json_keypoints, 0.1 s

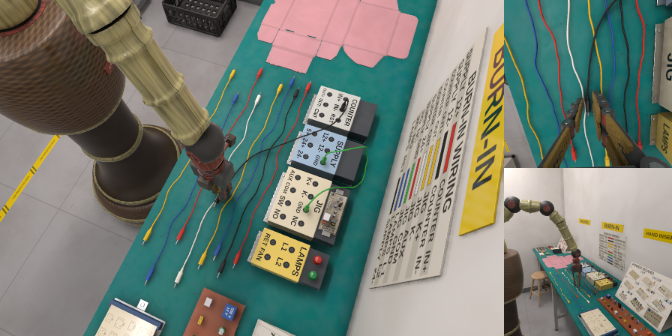R 551 -307 33, -2 -3 -100, 94 -35 -1, 19. Base. Camera 711 -587 895, -8 38 -92, 99 11 -5
{"arm": {"points": [553.3, -303.5, 153.3, 532.6, -300.2, 33.6, 569.0, -313.9, 33.2]}, "base": [0.0, 0.0, 0.000]}

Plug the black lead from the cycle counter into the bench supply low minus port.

{"arm": {"points": [552.8, -303.4, 140.2, 532.6, -300.4, 20.4, 569.0, -314.1, 20.2]}, "base": [0.0, -0.1, 0.000]}
